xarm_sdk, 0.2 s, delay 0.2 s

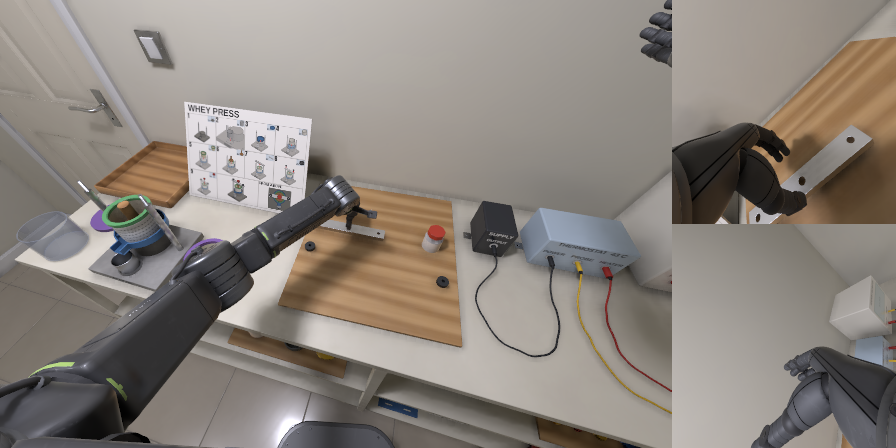R 518 -313 1444, 96 29 0, 28 -90 -33, 81, tips 13 -10 103, 18 89 104, 3 90 105, -11 90 102, -24 88 86. L 649 -14 923, 0 0 -100, -98 20 0, 46, tips 12 -10 105, 20 -68 105, 6 -69 105, -8 -34 56, -18 -33 50. Base. Camera 132 2 1493, 66 4 -75, 5 -100 0
right.set_servo_cartesian([518.3, -312.6, 1443.7, -89.2, -70.8, -73.7])
right.set_gripper_position(850)
right.move_thumb(12.5, -10.4, 103.3)
right.move_index(17.8, 89.0, 104.3)
right.move_middle(3.3, 89.6, 105.3)
right.move_ring(-10.6, 89.9, 102.2)
right.move_little(-23.6, 87.9, 85.8)
left.set_servo_cartesian([649.4, -14.0, 923.3, -180.0, 0.0, -101.7])
left.set_gripper_position(480)
left.move_thumb(12.4, -10.4, 104.6)
left.move_index(20.1, -68.4, 105.0)
left.move_middle(5.7, -68.6, 105.2)
left.move_ring(-8.4, -34.2, 55.6)
left.move_little(-17.7, -33.1, 49.7)
base.move(0.0, 0.0, 0.0)

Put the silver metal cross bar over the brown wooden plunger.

right.set_servo_cartesian([518.2, -312.6, 1443.7, -89.1, -70.9, -73.8])
left.set_servo_cartesian([649.6, -11.6, 923.4, -180.0, 0.0, -101.7])
left.set_gripper_position(479)
left.move_thumb(12.5, -10.3, 104.6)
left.move_index(20.1, -68.5, 105.0)
left.move_middle(5.6, -68.8, 105.2)
left.move_ring(-8.4, -34.1, 55.2)
left.move_little(-17.4, -33.2, 49.8)
